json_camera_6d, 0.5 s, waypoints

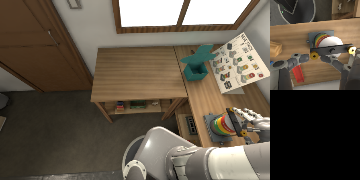R 580 228 628, 1 40 92, 10 -91 40, 32, tips 0 -29 157, 30 125 157, 0 26 160, -30 125 156. Base. Camera 874, 0 -48 -88
{"arm": {"position": [0.580, 0.228, 0.628], "rotation": [-0.995, -0.087, 0.049, 0.099, -0.912, 0.397], "gripper": 0.032, "thumb": [0.000, -0.029, 0.157], "index": [0.030, 0.125, 0.157], "middle": [0.000, 0.026, 0.160], "ring": [-0.030, 0.125, 0.156]}, "base": [0.000, 0.000, 0.000]}

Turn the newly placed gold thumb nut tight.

{"arm": {"position": [0.580, 0.229, 0.629], "rotation": [-0.814, 0.509, -0.279, -0.578, -0.755, 0.311], "gripper": 0.033, "thumb": [0.000, -0.029, 0.158], "index": [0.030, 0.125, 0.156], "middle": [0.000, 0.027, 0.160], "ring": [-0.030, 0.125, 0.156]}, "base": [0.000, 0.000, 0.000]}
